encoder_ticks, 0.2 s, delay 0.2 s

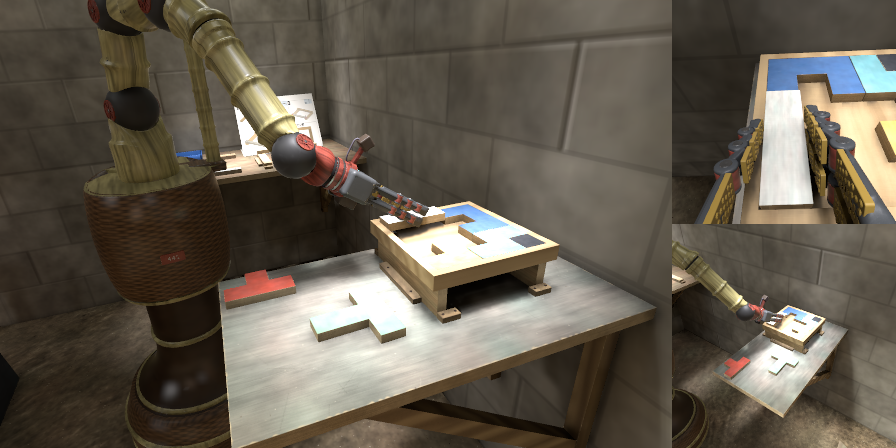R joints -23 14 67 57 89 45 52, 615 466 114, 14 83 -53, 99 -17 0, 43. Torso joints 183. Camera 1201 -7 411, -82 41 -40, 47 88 -6
1784,2205,2814,2694,3060,2564,2637,43,183

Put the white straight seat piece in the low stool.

1782,2209,2820,2691,3069,2563,2628,33,183
